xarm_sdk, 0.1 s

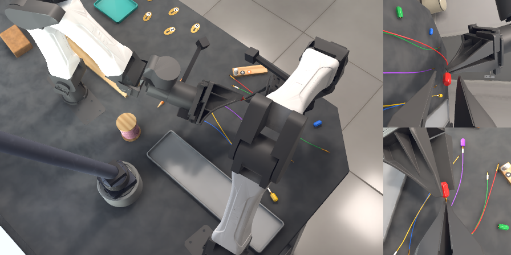R 341 -77 120, -33 48 -81, 84 55 -2, 2. L 324 -50 121, 52 -79 -34, -17 -48 86, 31. Camera -44 -473 1073, 22 40 -89, 77 -64 -9
right.set_servo_cartesian([341.1, -77.5, 120.3, -178.5, -35.5, 122.5])
right.set_gripper_position(24)
left.set_servo_cartesian([324.4, -50.1, 121.0, 111.3, -22.8, 24.9])
left.set_gripper_position(352)

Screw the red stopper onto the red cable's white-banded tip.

right.set_servo_cartesian([340.9, -77.5, 120.4, -178.4, -35.5, 122.4])
right.set_gripper_position(0)
left.set_servo_cartesian([325.5, -49.4, 119.6, 110.4, -15.3, 27.9])
left.set_gripper_position(411)
